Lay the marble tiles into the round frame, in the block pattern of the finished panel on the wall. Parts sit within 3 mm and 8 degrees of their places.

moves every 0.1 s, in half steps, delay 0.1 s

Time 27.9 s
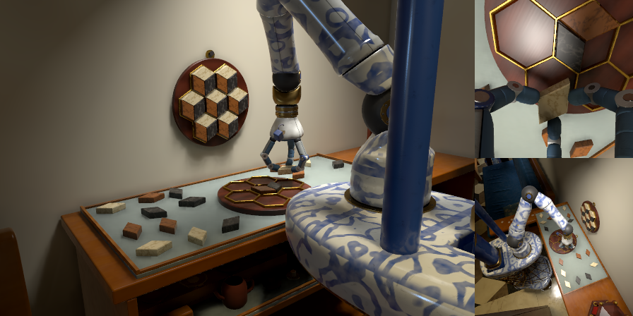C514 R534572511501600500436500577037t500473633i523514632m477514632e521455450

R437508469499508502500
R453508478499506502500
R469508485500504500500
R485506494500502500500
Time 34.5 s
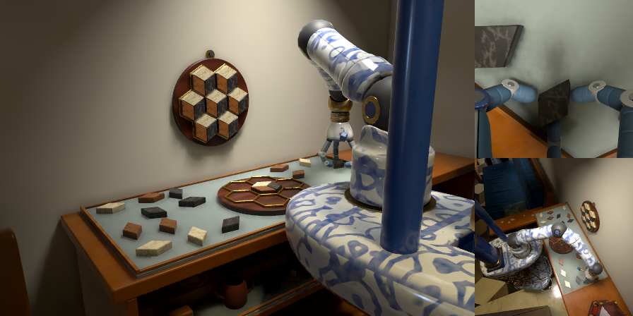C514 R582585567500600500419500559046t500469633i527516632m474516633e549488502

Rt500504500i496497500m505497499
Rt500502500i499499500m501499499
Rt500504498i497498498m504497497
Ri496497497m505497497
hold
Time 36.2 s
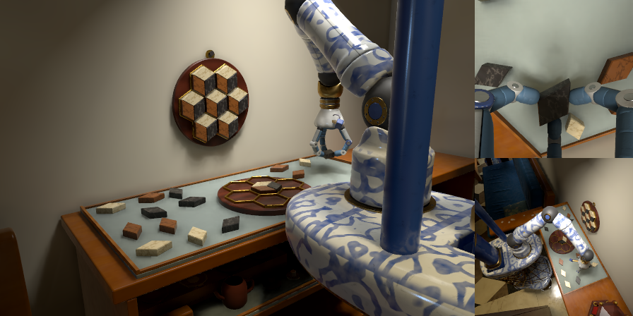C514 R568572548500600501408500539037t500473632i523514632m478514633e539467485

R442498422498472499500e479460441
R442498422497472501500e481464442
R440498421497474501500
R442498422498474499500
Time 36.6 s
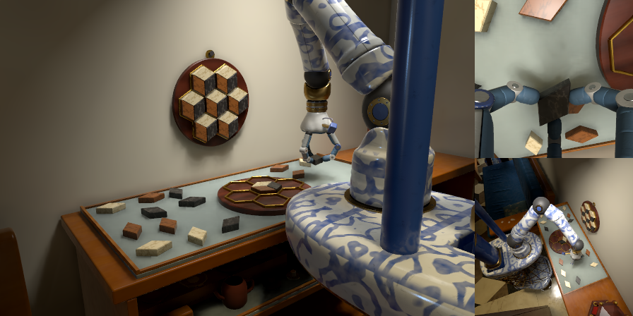C514 R555572531500600501402500519037t500473632i523514632m478514633e535458472

R444502427498474499500
R451508434498474499500
R461512447500478500500
R472512462499484502500m503496498
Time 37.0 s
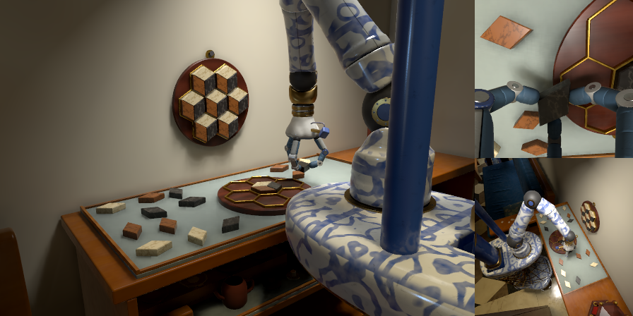C514 R543573515500600500400500500037t500473632i523514632m478514633e534451460

R484510480497490501500
R494504493
hold
hold
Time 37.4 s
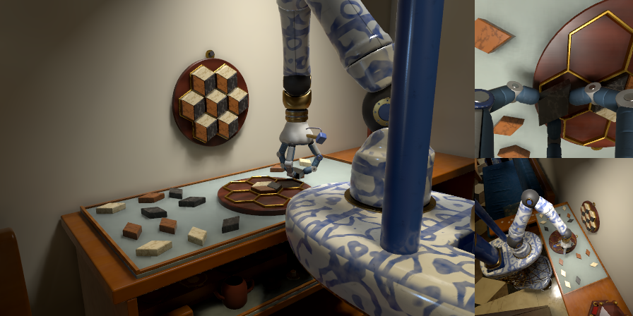C514 R539575510500600500400500491037t500473632i523514632m478513633e534450458

hold
R497512501500498496500
R494524500500498494500e471520507
R494524500500498496500
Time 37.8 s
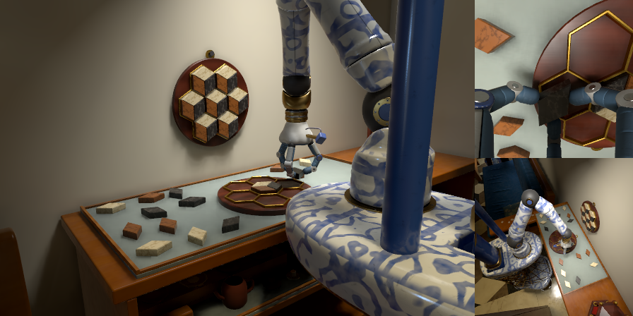C514 R539575510500600500400500491037t500473632i523514632m478513633e533451459

R499516502
R502510501
R502506501t500503499i497498499m503498499
R503504499t500501500i499499500m501499500
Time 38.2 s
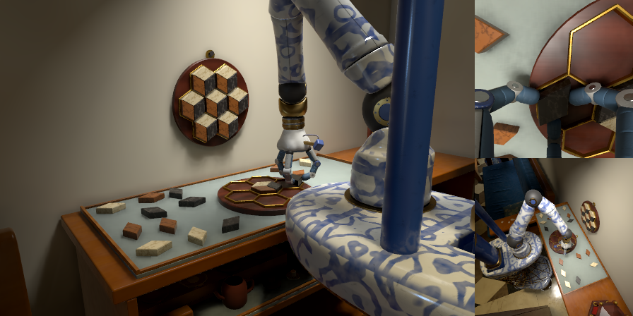C514 R539580510503600499401503490037t500473632i523514632m478513633e529454461

Rt500499500i501500500m499500500
R502500501t500498500i501501500m499501500
R500496500t500498500i502501500m498501500
R500478500t500498500i502501500m498501500
